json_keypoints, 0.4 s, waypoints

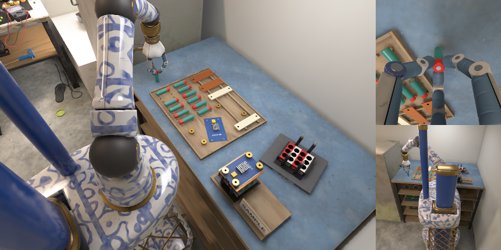R 421 426 916, 0 -1 -100, 86 51 -1, 14, tips 0 -15 146, 14 7 147, -13 8 146. Base. Camera 16 -317 1597, 38 48 -79, 79 -61 2
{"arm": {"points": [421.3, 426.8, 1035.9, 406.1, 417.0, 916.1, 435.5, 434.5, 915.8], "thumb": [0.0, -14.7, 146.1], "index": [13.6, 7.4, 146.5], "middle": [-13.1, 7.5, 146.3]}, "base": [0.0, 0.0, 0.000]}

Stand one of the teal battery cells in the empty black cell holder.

{"arm": {"points": [421.5, 426.2, 1061.6, 412.4, 420.0, 941.7, 429.6, 430.2, 941.5], "thumb": [0.0, -10.5, 144.1], "index": [7.3, 4.4, 143.2], "middle": [-6.9, 4.2, 143.2]}, "base": [0.0, -0.2, 0.000]}
